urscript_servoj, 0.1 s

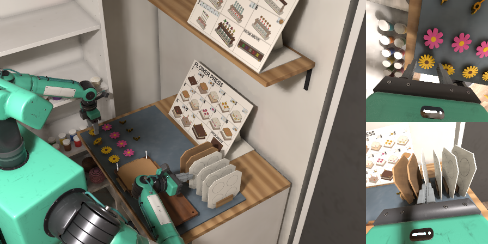R joints 31 19 -67 97 -38 -82 -95, 644 -92 110, 92 -29 -26, -29 -96 1, 1. L joints 76 53 -104 71 90 -63 5, 642 466 46, 0 0 -100, -25 -97 0, 54. Torso joints 770. Base. Camera -283 -822 1366, 59 49 -64, 64 -77 0
servoj([0.5471, 0.3303, -1.1621, 1.6863, -0.6701, -1.4388, -1.6588]) # right
rq_move(253) # right
servoj([1.3267, 0.9219, -1.8159, 1.2420, 1.5692, -1.0993, 0.0816]) # left
rq_move(129) # left
set_torso([0.770])
set_base([0.000, 0.000, 0.0000])

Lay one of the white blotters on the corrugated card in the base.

servoj([0.5295, 0.3335, -1.1695, 1.8088, -0.6893, -1.5304, -1.7142]) # right
rq_move(255) # right
servoj([1.3056, 0.9143, -1.8133, 1.2242, 1.5672, -1.0814, 0.0735]) # left
set_base([0.000, 0.000, -0.0001])
